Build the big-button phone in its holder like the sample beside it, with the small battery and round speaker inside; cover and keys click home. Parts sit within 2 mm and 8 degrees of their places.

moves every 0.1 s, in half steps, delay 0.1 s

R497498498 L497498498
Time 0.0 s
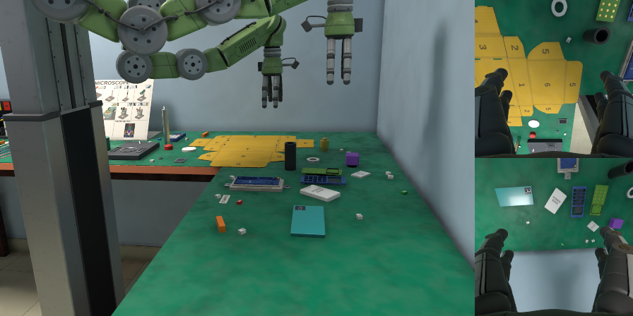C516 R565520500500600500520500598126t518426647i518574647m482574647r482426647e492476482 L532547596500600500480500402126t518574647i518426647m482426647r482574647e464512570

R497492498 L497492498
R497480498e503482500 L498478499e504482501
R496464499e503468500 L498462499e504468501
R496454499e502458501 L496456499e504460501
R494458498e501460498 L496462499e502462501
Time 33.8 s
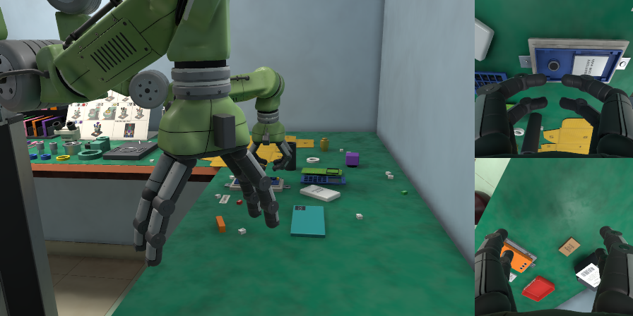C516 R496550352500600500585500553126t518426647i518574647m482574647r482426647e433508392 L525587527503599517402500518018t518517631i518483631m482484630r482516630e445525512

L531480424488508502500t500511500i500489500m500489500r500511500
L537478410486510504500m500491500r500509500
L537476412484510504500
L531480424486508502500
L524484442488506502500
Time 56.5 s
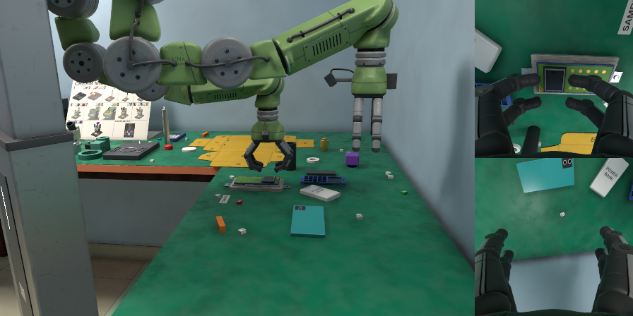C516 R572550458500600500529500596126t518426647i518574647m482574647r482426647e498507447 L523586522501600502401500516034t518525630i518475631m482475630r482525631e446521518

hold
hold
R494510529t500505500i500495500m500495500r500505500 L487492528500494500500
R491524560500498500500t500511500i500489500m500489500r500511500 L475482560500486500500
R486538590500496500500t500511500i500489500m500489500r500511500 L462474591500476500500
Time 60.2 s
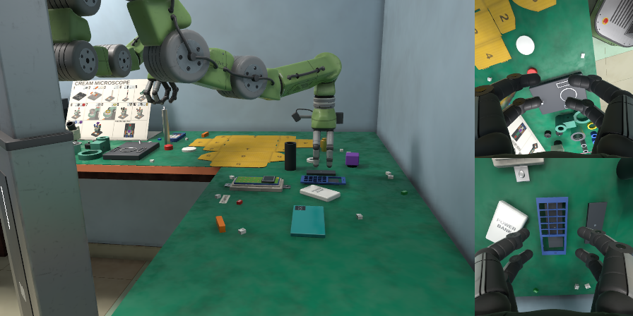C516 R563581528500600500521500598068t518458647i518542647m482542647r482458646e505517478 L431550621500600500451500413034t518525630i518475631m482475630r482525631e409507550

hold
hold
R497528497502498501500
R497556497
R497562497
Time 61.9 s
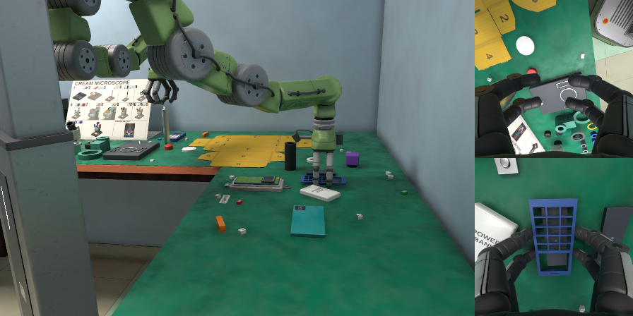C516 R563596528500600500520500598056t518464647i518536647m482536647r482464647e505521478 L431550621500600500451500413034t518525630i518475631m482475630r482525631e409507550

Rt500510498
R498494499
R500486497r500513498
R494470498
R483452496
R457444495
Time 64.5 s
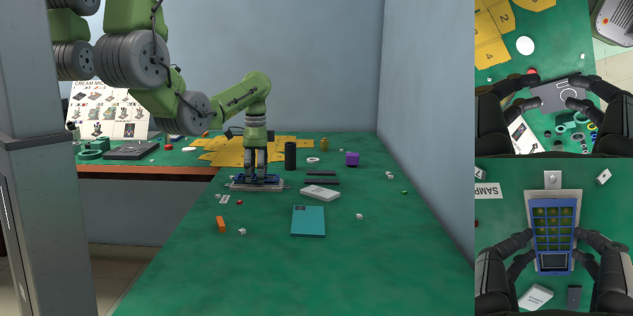C516 R515592524500600500516500599053t518465646i518534646m482534646r482465646e474533459 L431550621500600500451500413034t518525630i518475631m482475630r482525631e409507550

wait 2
R498500499
hold
Rt500507499i500491499m500491499r500510499
Rt500502500i500497500m500497500r500503500
Rt500499500i500501500m500501500r500499500
Rt500499500i500501500m500501500r500499500
Rt500498500i500502500m500502500r500498500
Rt500498500i500502500m500502500r500498500
Rt500496500i500505500m500505500r500496500
Ri500504500
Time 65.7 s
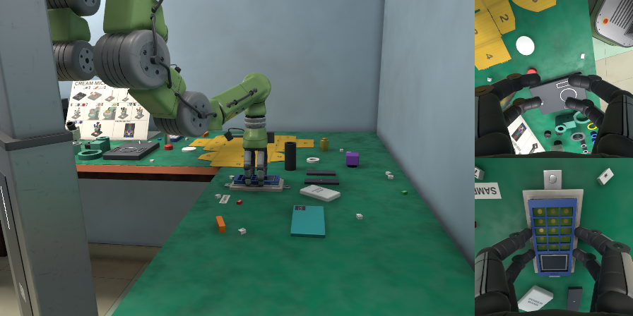C516 R515592524500600500516500599059t518462647i518537647m482537647r482462647e474534459 L431550621500600500451500413034t518525630i518475631m482475630r482525631e409507550

hold
hold
R500496497
R500490497
R500482497
R500476500
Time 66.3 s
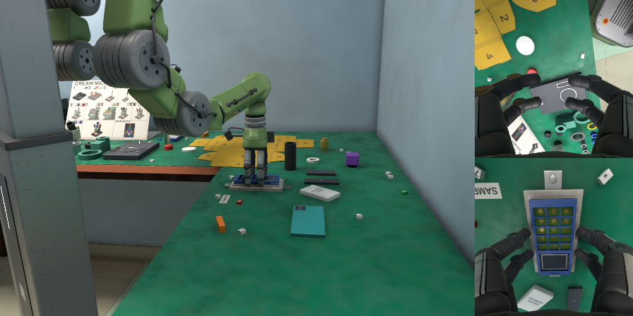C516 R515592524500600500516500599065t518459647i518540647m482541647r482459647e474534458 L431550621500600500451500413034t518525630i518475631m482475630r482525631e409507550

R500478500
R500486497
R500494497
hold
hold
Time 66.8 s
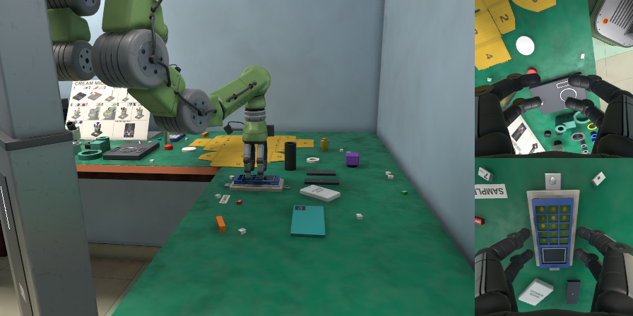C516 R515588524500600500516500599065t518459647i518541647m482541647r482459647e474532459 L431550621500600500451500413034t518525630i518475631m482475630r482525631e409507550

Rt500506500i500494500m500494500r500506500
Rt500511500i500489500m500489500r500511500
Rt500512500i500488500m500488500r500512500
Rt500507500i500493500m500493500r500507500
Rt500504499i500494499m500494499r500506499
Rt500502500i500498500m500498500r500502500
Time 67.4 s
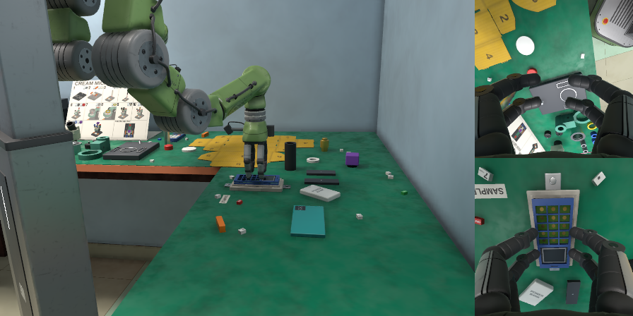C516 R515588524500600500516500599042t518471647i518530647m482530647r482470647e474532459 L431550621500600500451500413034t518525630i518475631m482475630r482525631e409507550

Ri500498500m500498500r500502500
Rt500505499i500493499m500493499r500506499
Rt500501500i500499500m500499500r500501500
Rt500504499i500494499m500494499r500506499
R496502499t500499501i500501501m500501501r500499501
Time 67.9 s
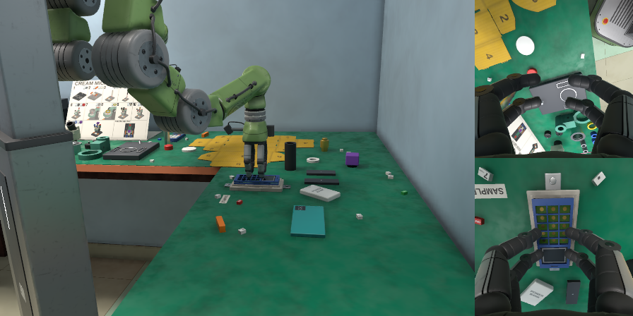C516 R515588524500600500516500599033t518475646i518524646m482524646r482475646e474532459 L431550621500600500451500413034t518525630i518475631m482475630r482525631e409507550

R490508499498500499500
R487514500
R491522498i500501500m500501500r500499500
R495528493i500501500
R493538489i500502500
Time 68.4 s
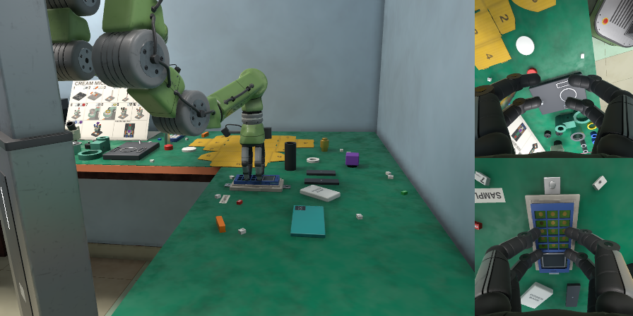C516 R513590525501600500516500599033t518474647i518523646m482524646r482474646e473533459 L431550621500600500451500413034t518525630i518475631m482475630r482525631e409507550

R493542489m500502500
R493542489t500500501i500502501
R494528492497500503500t500501500i500498500m500497500r500503500
R497506497t500505500i500492499m500491499r500508499
R498480499t500508498i500487497m500486497r500513497
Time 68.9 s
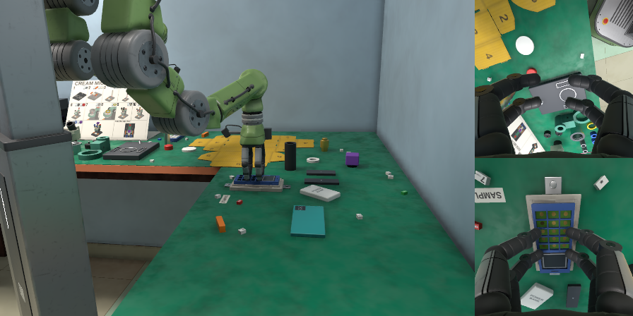C516 R513590525501600500516500599033t518475646i518524646m482525646r482476646e474533459 L431550621500600500451500413034t518525630i518475631m482475630r482525631e409508550

R498454499t500508498i500488497
R500446497t500495501i500507502m500507502r500493502
R498470496
R498492496
Rt500498501
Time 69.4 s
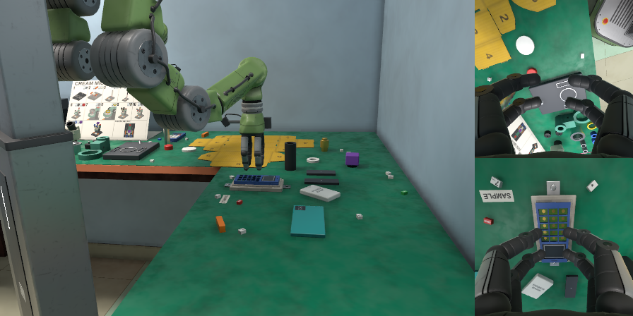C516 R513582525500600500516500599031t518476646i518522646m482522646r482477646e474531459 L431550621500600500451500413034t518525630i518475631m482475630r482525631e409507550

hold
Rt500497501i500504501m500504501r500496501
Rt500487504i500516504m500516504r500484504
Rt500467503i500531503m500528503r500467503
Rt500459500i500541499m500540499r500463500
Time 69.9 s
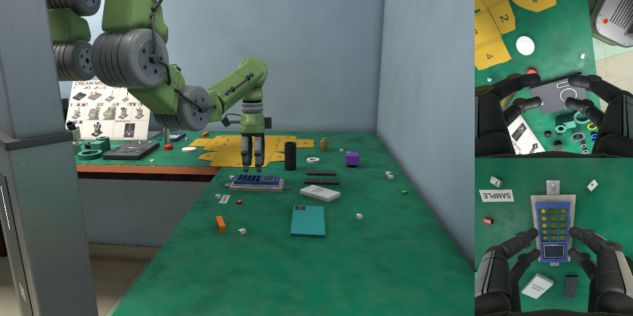C516 R513582525500600499516501599053t518466650i518534649m482534650r482465650e474531459 L431550621500600500451500413034t518525630i518475631m482475630r482525631e409507550

Rt500468496r500467496
Rt500483496i500519496m500520496
Ri500509498m500510498
Rt500499500m500506499
Rt500499500
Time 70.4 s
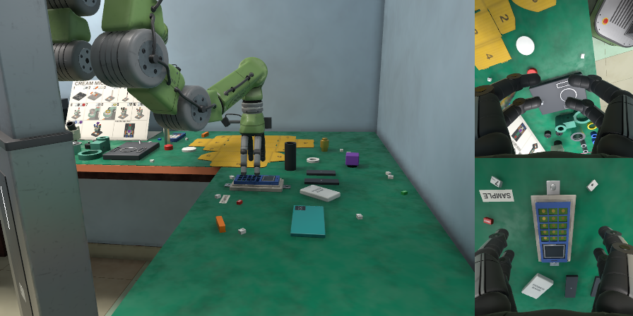C516 R513582525500600499516501599126t518427647i518573647m482573647r482427647e474531459 L431550621500600500451500413034t518525630i518475631m482475630r482525631e409507550

Rm500500499
R496496502500488500500t500510500i500494500m500493500r500506500
R491492508501468498500t500512500i500488500m500488500r500512500
R484490515501444498500t500510500i500489500m500489500r500511500
R479494522500426497500t500507499i500490499m500490499r500510499
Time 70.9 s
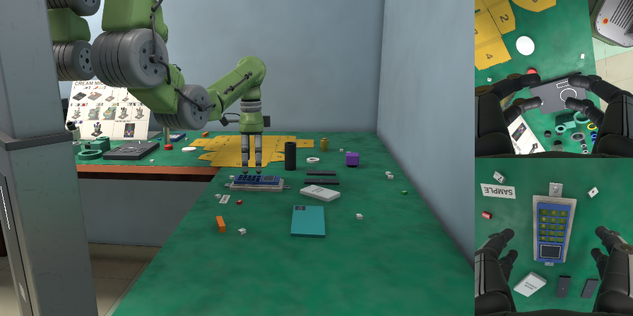C516 R512581526501600500501500600112t518437647i518565647m482565647r482436647e474530460 L431550621500600500451500413034t518525630i518475631m482475630r482525631e409507550

R477496527501418496500t500505499i500490499m500490499r500511499
R475500526503416497500t500505500i500489500m500489500r500511500
R476500525501416498500t500506500i500488500m500488500r500512500
R476502525501416498500t500507500i500488497m500487496r500513495
R477504527504414498500t500508500i500488493m500488492r500512491
